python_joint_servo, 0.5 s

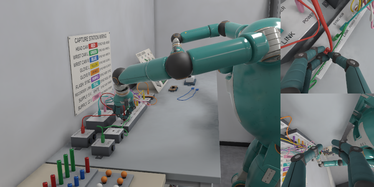R joints 67 91 -64 92 -33 77 16, 414 -308 1006, -12 74 -67, -97 7 24, 23, tips 0 -21 145, 12 19 147, -12 19 147. L joints 80 48 -75 66 -71 56 -117, 601 127 858, 11 -48 -87, -81 -56 20, 0, tips 0 9 144, 12 -14 147, -12 0 142. Torso joints 474. Base. Camera 201 1360 1275, 25 -94 -24, -97 -25 -3
right.servo_j([1.176, 1.594, -1.122, 1.604, -0.580, 1.340, 0.280])
right.gripper.move(0.023)
right.move_thumb(0.000, -0.021, 0.145)
right.move_index(0.012, 0.019, 0.147)
right.move_middle(-0.012, 0.019, 0.147)
left.servo_j([1.397, 0.833, -1.302, 1.161, -1.236, 0.985, -2.034])
left.gripper.move(0.000)
left.move_thumb(0.000, 0.009, 0.144)
left.move_index(0.012, -0.014, 0.147)
left.move_middle(-0.012, 0.000, 0.142)
torso.move(0.474)
base.move(0.000, 0.000, 0.000)

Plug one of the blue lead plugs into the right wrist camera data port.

right.servo_j([1.173, 1.590, -1.124, 1.601, -0.581, 1.340, 0.279])
right.move_thumb(0.000, -0.020, 0.145)
right.move_middle(-0.012, 0.020, 0.147)
left.servo_j([1.405, 0.890, -1.292, 1.216, -1.226, 1.009, -2.020])
left.gripper.move(0.021)
left.move_thumb(0.000, 0.019, 0.145)
left.move_index(0.012, -0.019, 0.147)
left.move_middle(-0.012, -0.019, 0.146)
